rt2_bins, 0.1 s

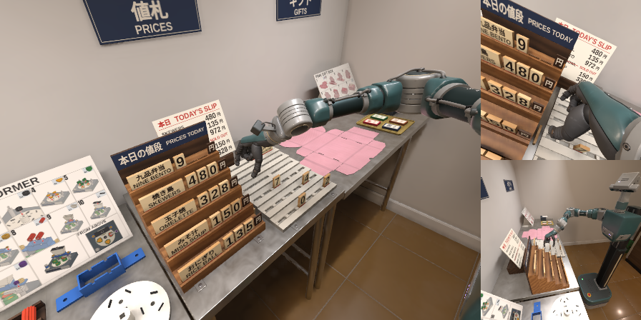R 597 -46 130, 9 29 -95, 100 -1 9, 40, tips 15 10 125, 15 88 126, 6 44 74, -10 40 66, -21 39 59. Base. Camera 152 292 519, 68 -49 -54, -63 -77 -9

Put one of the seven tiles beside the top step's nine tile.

0 126 127 118 137 132 129 144 128 128 128 128 126 128 128 128 128 128 128 128 128 128 128 128 128 128
